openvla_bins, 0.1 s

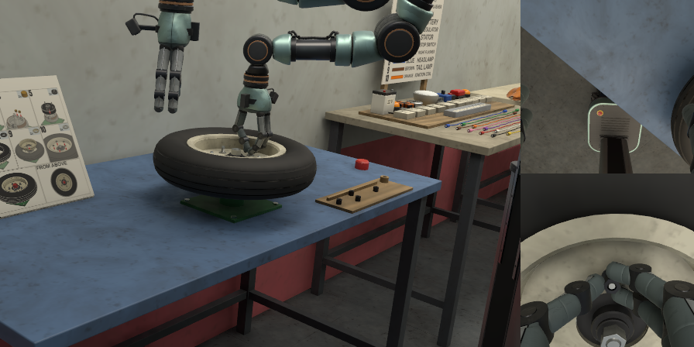R -24 -64 1669, -8 96 27, 80 23 -56, 2, tips 0 -10 145, 12 7 145, -12 11 146. L -157 -136 1221, -9 96 27, -1 -27 96, 126, tips 0 75 145, 12 -74 147, -12 -74 147. Base. Camera 528, 9 -96 -27

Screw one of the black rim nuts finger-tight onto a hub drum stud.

128 128 129 125 169 139 0 128 128 128 128 128 128 128 128 128 128 128 128 128 128 128 255 128 128 128 128 128 128 128 128 128 128 128 128
